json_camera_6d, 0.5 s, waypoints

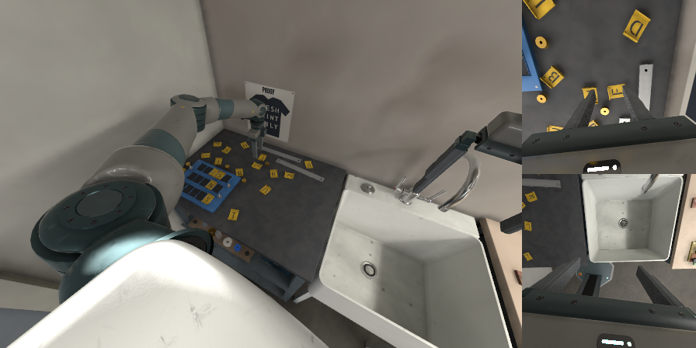R 391 59 339, 0 67 75, 78 47 -42, 128. L -18 -125 984, 1 67 74, 40 -68 61, 61. Base. Head 39 48. Camera 709, 0 -66 -75
{"right": {"position": [0.391, 0.059, 0.339], "rotation": [0.630, -0.580, 0.516, 0.777, 0.469, -0.420], "gripper": 0.128}, "left": {"position": [-0.018, -0.125, 0.984], "rotation": [-0.915, -0.296, 0.276, 0.404, -0.680, 0.612], "gripper": 0.061}, "base": [0.000, 0.000, 0.000], "head": [0.680, 0.840]}

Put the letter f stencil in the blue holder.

{"right": {"position": [0.390, 0.059, 0.339], "rotation": [0.629, -0.581, 0.516, 0.777, 0.469, -0.420], "gripper": 0.128}, "left": {"position": [0.005, -0.115, 1.011], "rotation": [-0.921, -0.286, 0.263, 0.388, -0.689, 0.611], "gripper": 0.061}, "base": [0.000, 0.000, 0.000], "head": [0.680, 0.840]}
